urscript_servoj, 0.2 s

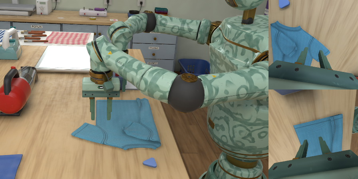R joints 105 25 -92 93 -120 108 -57, 516 -93 964, 0 1 -100, -100 0 0, 38. L joints 98 24 -80 76 128 -122 4, 580 136 967, -1 0 -100, 100 0 -1, 38. Torso joints 271. Base. Camera 592 998 1433, -12 -91 -40, -99 10 6
servoj([1.8334, 0.4440, -1.6074, 1.6255, -2.1024, 1.8904, -1.0007]) # right
rq_move(167) # right
servoj([1.7029, 0.4158, -1.4007, 1.3268, 2.2280, -2.1230, 0.0669]) # left
rq_move(168) # left
set_torso([0.271])
set_base([0.000, 0.000, 0.0000])

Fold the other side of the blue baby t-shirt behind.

servoj([1.8342, 0.4478, -1.6068, 1.6303, -2.1021, 1.8908, -1.0000]) # right
servoj([1.7038, 0.4151, -1.4014, 1.3278, 2.2289, -2.1234, 0.0690]) # left
set_base([0.016, 0.011, 0.0004])
